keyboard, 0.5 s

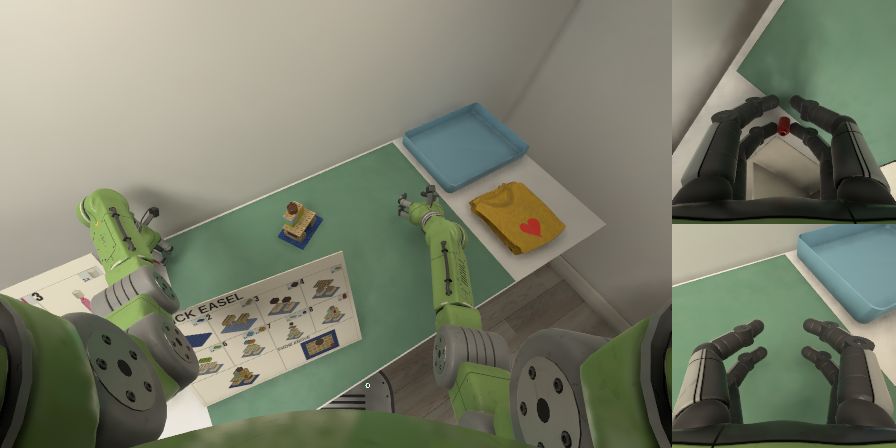R 245 786 536, -7 57 82, 100 0 9, 43, tips 19 -29 146, 18 29 146, -18 29 146, -18 -29 147. L -519 822 365, 0 100 0, 94 0 -33, 10, tips 18 13 147, 18 -13 147, -18 -14 147, -18 15 147. Base. Head 0 60. Camera 866, 0 87 50, 100 0 0

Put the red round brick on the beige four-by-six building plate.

L> r12 x1 middle 0 1 0 ring 0 -1 0
